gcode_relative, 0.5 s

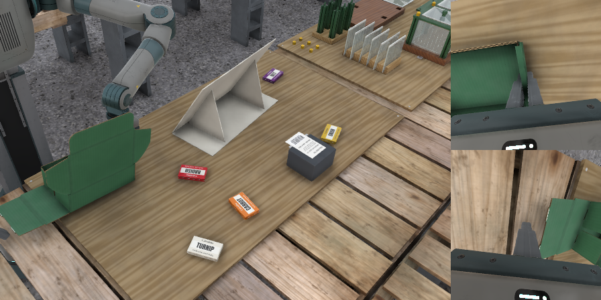R 608 -304 19, 0 43 -90, 0 90 43, 0. L 605 103 22, 2 -13 -99, 0 99 -13, 9. Base. Camera 1599 -425 1083, -51 53 -68, 71 71 2

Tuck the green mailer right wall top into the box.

T1 G91 G1 X0.0 Y25.0 Z20.5 A8.3 B0.1 C0.0 S0.0
T2 G91 G1 X-0.6 Y-0.9 Z-0.6 A3.8 B-0.1 C-0.1 S0.0
